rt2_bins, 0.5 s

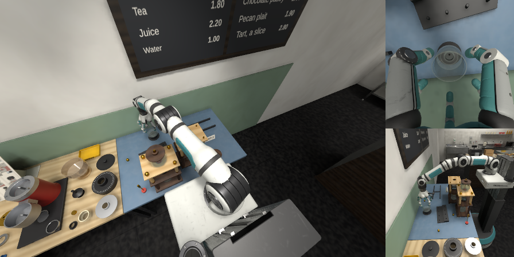R 767 196 151, 0 0 -100, 88 48 0, 106, tips 0 -61 147, 58 -19 147, 36 49 147, -36 50 147, -58 -19 147. Base. Head -25 52. Camera 12 157 972, 56 -26 -79, -42 -91 0

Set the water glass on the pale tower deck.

0 128 127 102 128 128 128 82 128 128 128 128 128 128 128 128 128 128 128 128 128 128 128 128 128 128 128 128
